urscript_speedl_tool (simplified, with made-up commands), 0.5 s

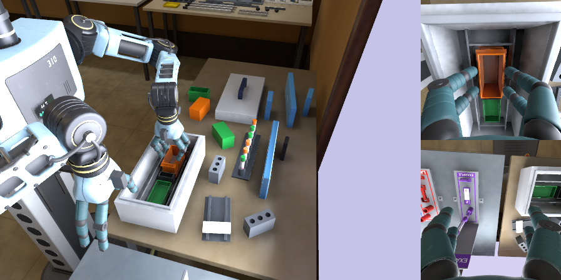R -197 478 324, 0 100 0, 21 0 98, 112, tips 19 -66 131, 19 66 131, -19 66 131, -19 -66 131. L -125 644 666, 0 100 1, 96 0 -27, 41, tips 19 29 131, 19 -29 131, -19 -28 131, -19 28 131. Base. Camera 735, 0 66 75, 100 0 0

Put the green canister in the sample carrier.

right: speedl(in_tool([0.000, -0.001, 0.000, 0.00, 0.00, 0.00]), a=5)
right: rq_move(0)
right: set_thumb([0.000, 0.000, 0.000])
right: set_index([0.000, 0.000, 0.000])
right: set_middle([0.000, 0.000, 0.000])
right: set_ring([0.000, 0.000, 0.000])
left: speedl(in_tool([0.068, -0.003, -0.095, 0.00, 0.00, 0.22]), a=5)
left: rq_move(120)
left: set_thumb([0.000, 0.018, -0.001])
left: set_index([0.000, -0.017, 0.000])
left: set_middle([0.000, -0.017, 0.000])
left: set_ring([0.000, 0.018, 0.000])
set_base([0.000, 0.000, 0.000])
